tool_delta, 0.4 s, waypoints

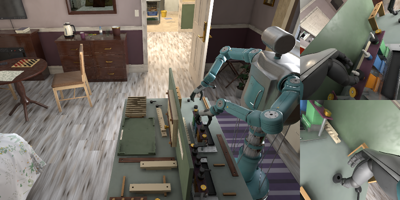R 393 969 1517, 0 100 0, -97 0 -25, 50, tips 15 14 124, 21 79 125, 4 80 125. L 338 870 1066, 0 100 1, 87 0 -49, 40, tips 15 -19 124, 21 -74 125, 4 -74 125. Base. Camera 1050, -1 54 84, 100 2 0

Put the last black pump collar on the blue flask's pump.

R492497512500500499499t500500500i500500500m500501500 L500500500500500500499t500500500i500500500m500501500 B500500500
